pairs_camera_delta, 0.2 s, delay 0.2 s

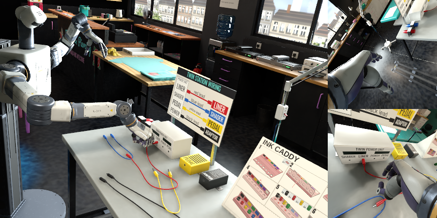R -97 167 1434, -10 81 57, 99 16 -5, 10, tips 17 29 106, 18 65 108, 7 43 74, -10 40 66, -21 39 60. L -423 -335 1906, -11 93 35, -99 -12 2, 96, tips 15 12 123, 21 -106 124, 4 -106 125, -13 -107 122, -28 -104 102. Base. Camera 726, 11 -93 -35

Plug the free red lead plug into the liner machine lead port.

R: position x=-14 y=+8 z=-23 rotation rx=+2.2 ry=-16.8 rz=-7.0 grip=+1 thumb thumb_x=+0 thumb_y=+0 thumb_z=+0 index index_x=+0 index_y=+0 index_z=+0 middle middle_x=+0 middle_y=+1 middle_z=-1 ring ring_x=+0 ring_y=+0 ring_z=+0 little little_x=+0 little_y=+0 little_z=+0 | L: position x=+0 y=+0 z=+0 | base forward=+0 left=+0 turn_left=+0.0
